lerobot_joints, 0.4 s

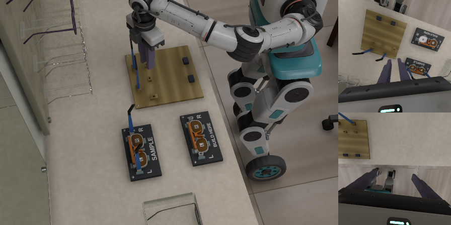R joints 130 38 -98 102 -56 100 -115, 389 -156 247, 0 0 -100, 0 -100 0, 128. L joints 117 36 -102 64 108 -103 60, 552 288 210, 0 0 -100, -54 84 0, 23. Torso joints 366. Base. Camera 558 1235 1302, -4 -56 -83, -100 9 -1
{"right_j1.pos": 130.0, "right_j2.pos": 37.7, "right_j3.pos": -98.1, "right_j4.pos": 101.8, "right_j5.pos": -55.7, "right_j6.pos": 99.8, "right_j7.pos": -115.1, "right_grip.pos": 100, "left_j1.pos": 116.7, "left_j2.pos": 35.8, "left_j3.pos": -101.9, "left_j4.pos": 63.6, "left_j5.pos": 107.7, "left_j6.pos": -103.3, "left_j7.pos": 60.4, "left_grip.pos": 18, "t1.pos": 366.5, "forward.pos": 0.0, "left.pos": 0.0, "turn_left.pos": 0.0}

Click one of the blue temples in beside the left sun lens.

{"right_j1.pos": 130.0, "right_j2.pos": 37.7, "right_j3.pos": -98.1, "right_j4.pos": 101.8, "right_j5.pos": -55.7, "right_j6.pos": 99.8, "right_j7.pos": -115.1, "right_grip.pos": 100, "left_j1.pos": 116.2, "left_j2.pos": 28.4, "left_j3.pos": -104.2, "left_j4.pos": 55.8, "left_j5.pos": 109.9, "left_j6.pos": -101.9, "left_j7.pos": 96.9, "left_grip.pos": 18, "t1.pos": 366.3, "forward.pos": 0.1, "left.pos": 0.0, "turn_left.pos": 0.0}
